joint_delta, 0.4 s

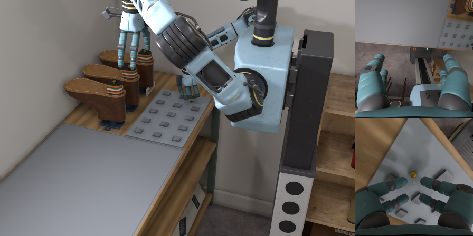R joints 34 82 -65 101 -104 61 74, 375 -437 19, 0 0 -100, -59 81 0, 20, tips 19 -18 109, 19 18 109, -19 18 109, -19 -18 109. L joints 149 33 -116 94 -42 99 -37, 404 138 485, 0 0 -100, 0 -100 0, 112, tips 19 66 131, 19 -66 131, -19 -66 131, -19 66 131. Torso joints 714. Base. Camera -43 1357 1088, 21 -82 -54, -97 -26 2

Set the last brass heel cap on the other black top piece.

R500497501500494499511500t500499500i500500500m500500500r500500500 B500500500
